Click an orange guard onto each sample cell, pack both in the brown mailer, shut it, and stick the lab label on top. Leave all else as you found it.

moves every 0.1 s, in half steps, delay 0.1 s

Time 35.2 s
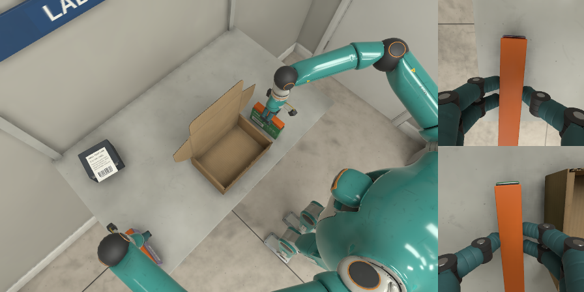C568 R562725371502600497427499432018t500482643i512518645m488518645e632650380 L445724253496600505575500566018t500518644i512482645m488483646e510666211

Lt500474487i500521492
R502528499
R502520499 L500518497
R502512499 L500510497
R502504499 L499500498
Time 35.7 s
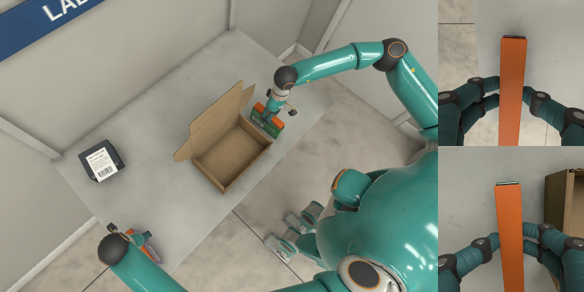C568 R562725371502600496427499432018t500482643i512517645m488518645e632650381 L445724253496600504575500566018t500518644i512483645m488483646e510666211

R502498499 L500494497
R502498499 L500494497
hold
hold
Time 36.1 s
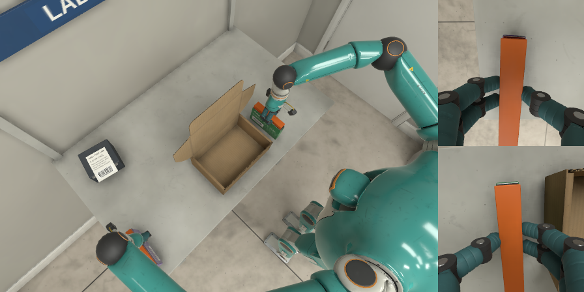C568 R562724371504600496427500432019t500482643i512518645m488518645e632649381 L444724253497600503575500566019t500518644i512482646m488482646e509666211

Lt500484493i500516494m500517494
Lt500493497i500506498m500506498
Lt500501500i500499500m500499500
Lt500502500i500498500m500498500
